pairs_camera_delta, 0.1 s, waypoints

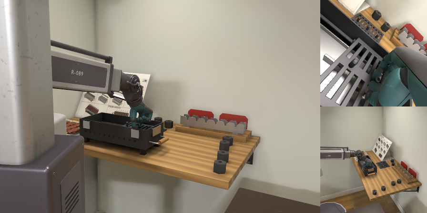R -92 95 1256, -5 99 16, 45 -12 89, 0, tips 17 38 105, 19 56 103, 7 32 70, -8 28 64, -17 31 56. Base. Camera 427, 3 -98 -20

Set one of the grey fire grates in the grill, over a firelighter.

position x=+0 y=+6 z=+1 rotation rx=+0.2 ry=+0.1 rz=-0.1 grip=+1 thumb thumb_x=+4 thumb_y=+25 thumb_z=-23 index index_x=+5 index_y=-21 index_z=-18 middle middle_x=+0 middle_y=+0 middle_z=+0 ring ring_x=+0 ring_y=+0 ring_z=+0 little little_x=+0 little_y=+0 little_z=+1 | base forward=+0 left=+0 turn_left=+0.0
